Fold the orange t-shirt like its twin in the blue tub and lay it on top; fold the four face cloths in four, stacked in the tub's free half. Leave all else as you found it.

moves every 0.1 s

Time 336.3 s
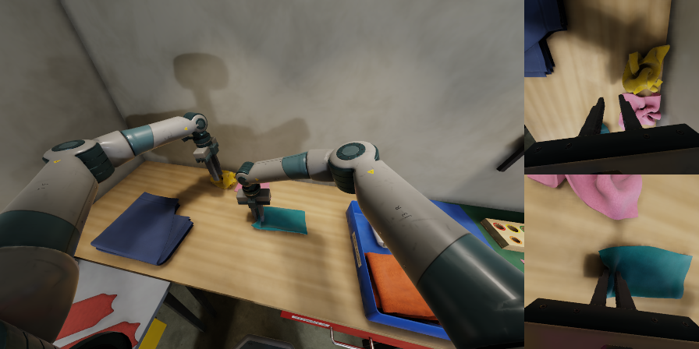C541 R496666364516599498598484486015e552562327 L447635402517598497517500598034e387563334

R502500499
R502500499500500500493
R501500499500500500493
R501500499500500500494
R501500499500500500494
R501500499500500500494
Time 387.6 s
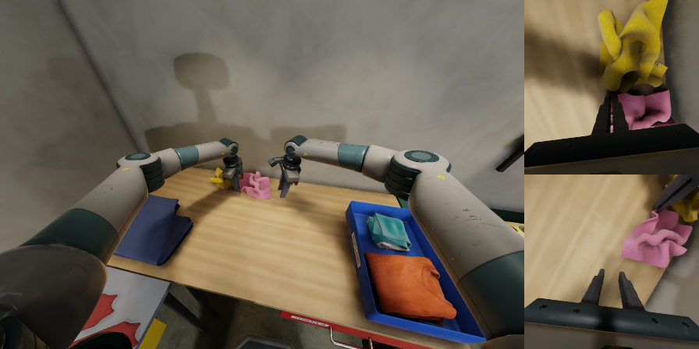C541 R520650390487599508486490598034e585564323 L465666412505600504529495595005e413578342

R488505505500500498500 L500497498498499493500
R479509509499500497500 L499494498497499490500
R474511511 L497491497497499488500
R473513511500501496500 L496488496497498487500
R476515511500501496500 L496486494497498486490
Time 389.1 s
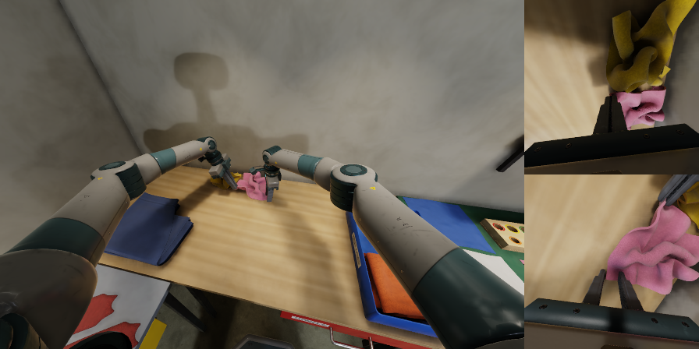C541 R506667397496600505486494599030e554576324 L464660409538592497522495597003e399581336

hold
R501499498
hold
hold
R501499498500500500503
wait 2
R501499498500500500497
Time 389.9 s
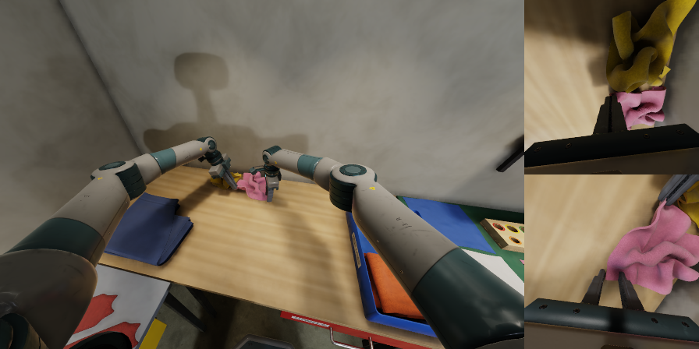C541 R506667397496600505486494599031e554576324 L464660409538592497522495597003e399581336

hold
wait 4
R501499499500500500492
R501499500500500500490
R501499501500500500490
R500499501500500500490
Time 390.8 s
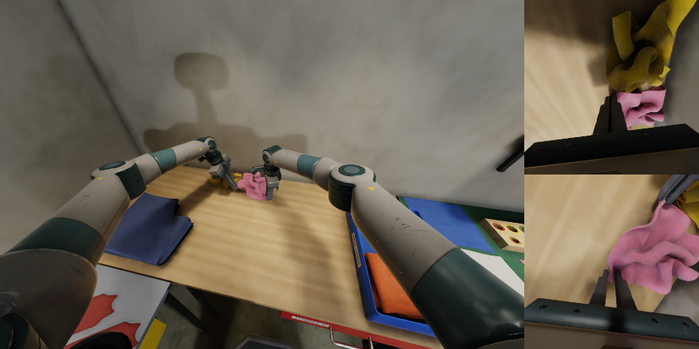C541 R506667398496600505486494599017e553576324 L464660409538592497522495597003e399581336

R500499501500500500492
R500499501500500500495
hold
hold
R501498499
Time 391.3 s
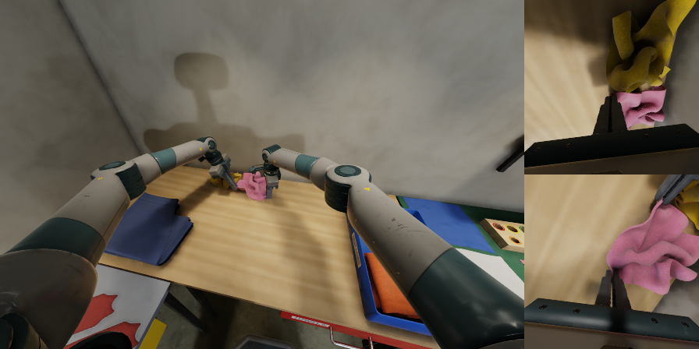C541 R506667399496600505486495599005e551576324 L464660409538592497522495597003e399581336

hold
R501498498501500500490
R501498498
hold
hold
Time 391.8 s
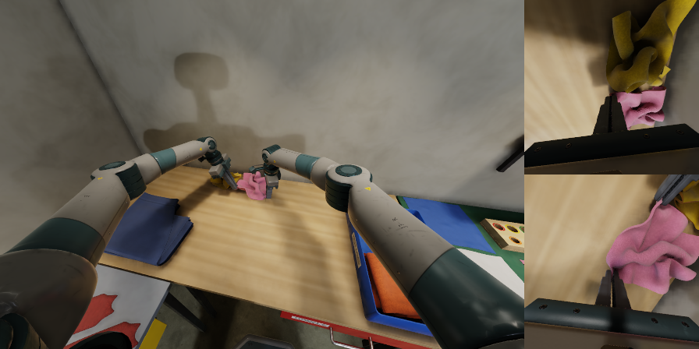C541 R506666399496600505486494599005e551576324 L464660409538592497522495597003e399581336

hold
R503493496501502502500 L501496497501500502500
R506486494502505504500 L502494495501499503500
R510478491503507506500 L504490492502499504500
R513472487503507507500 L507486489502498504500
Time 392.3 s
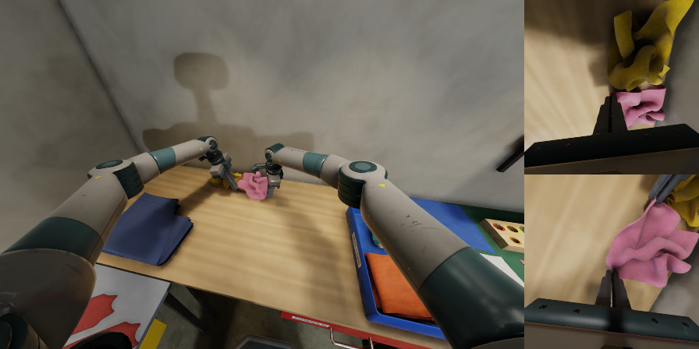C541 R508663398493599508491491599005e559574325 L464658407535594498521494598003e398580336

R516470485501507508500 L508483487501498504500
R518470483500507507500 L508481485500498504500
R520472482499508507500 L509479483500498503500
R521473482499508506500 L510477481500498503500
R522472481499508506500 L512475480500498503500
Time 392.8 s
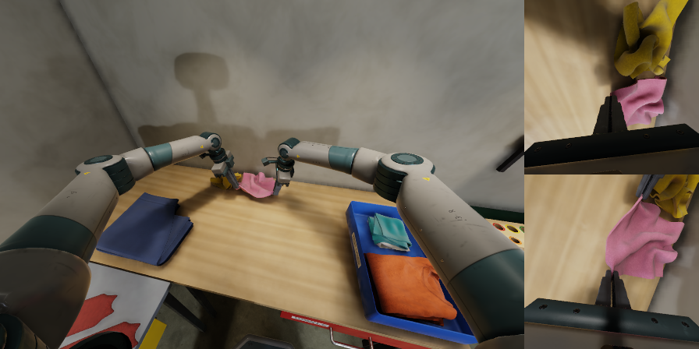C541 R515651392485598510502490599005e580567323 L467651402530595500519494598003e394575335

R522472481499508506500 L512473480499498503500
R521471481499507505500 L512472481
R520471482499505504500 L512473481499499502500
R518471482498504502500 L512472482500500502500
R517470482498504502500 L512472482500500503500
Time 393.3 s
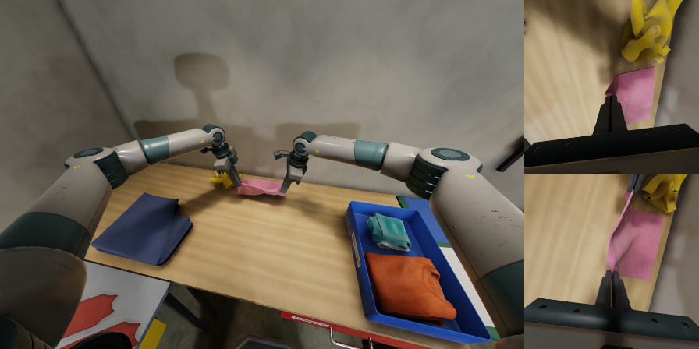C541 R522640385480597511511491599005e595561319 L472640395527596500517495598003e392570335

R517470482498504501500e523481491 L512472482
R517470482498504501500 L513471482500500503500
R517470483498504501500 L513471483
R516471483498504501500 L513470484501500502500
R516471485 L513471484500500502500
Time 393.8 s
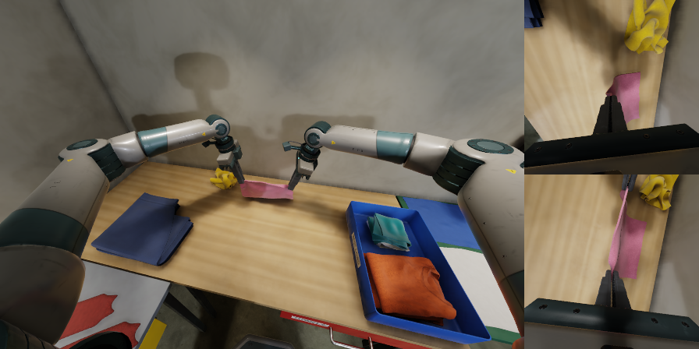C541 R528629378479597510516493598004e605553315 L476629388524597501518495598003e392564336

R516471485 L514472485
R516472485499500500500 L514472485
R516472485498500500500 L515473486499499501500
R516473486 L515472486e509483505
R516472486 L515472487499500501500
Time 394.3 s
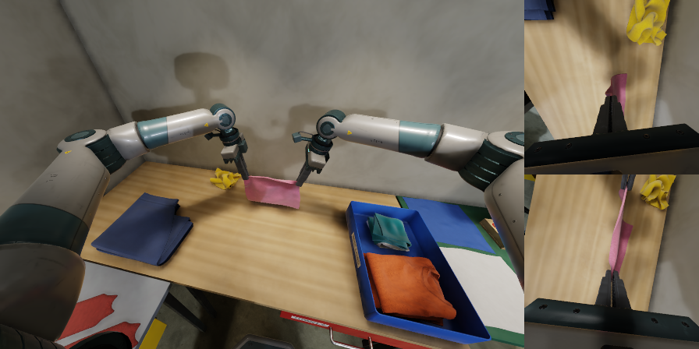C541 R534618373479597509517495598004e612548311 L482619383523597500517496598003e394559338

R516472487499500499500 L514471487499500501500
R516471487 L514470487
R515466487499500499500 L514466487
R516462486 L515462487
R514462487 L513462488
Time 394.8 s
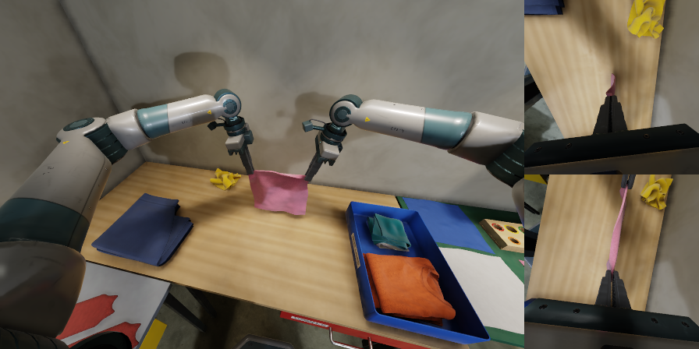C541 R540606368480598508517495599004e618541307 L487607379522598500517496598003e397552340

R512467489 L511467489
R508478493 L507478492
hold
hold
R500498499
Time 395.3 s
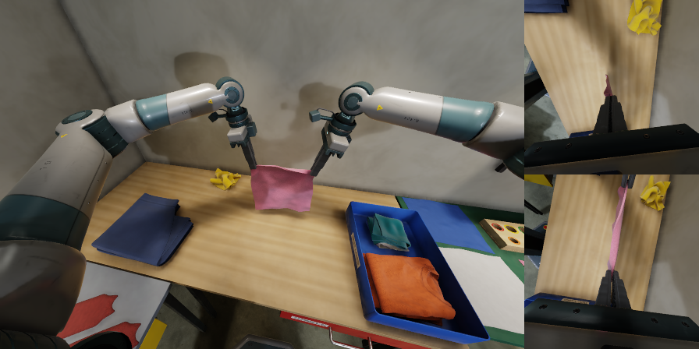C541 R543600366480598507517496599004e620537304 L490600377522598499517497598003e399548340

hold
hold
hold
hold
L499499499
